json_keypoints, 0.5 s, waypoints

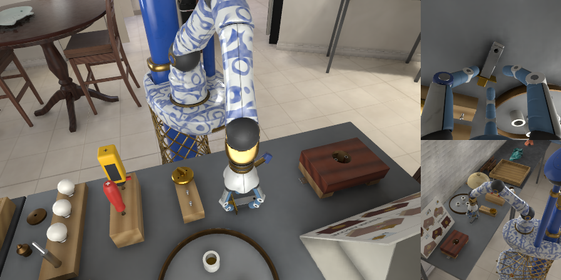R 531 -61 43, -1 1 -100, 93 -37 -1, 50, tips 0 -33 147, 28 16 147, -29 16 147. Base. Camera 868 -291 649, -67 30 -68, 46 89 -5
{"arm": {"points": [531.8, -62.6, 163.3, 498.7, -48.0, 43.7, 563.3, -73.8, 42.9], "thumb": [0.0, -33.0, 146.5], "index": [28.5, 16.1, 146.8], "middle": [-28.5, 16.1, 146.8]}, "base": [0.0, 0.0, 0.000]}

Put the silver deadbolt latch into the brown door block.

{"arm": {"points": [532.7, -63.4, 138.6, 498.9, -48.7, 19.2, 563.9, -74.7, 18.1], "thumb": [0.0, -33.4, 147.3], "index": [28.8, 16.2, 146.9], "middle": [-28.9, 16.1, 146.9]}, "base": [0.1, 0.1, 0.000]}
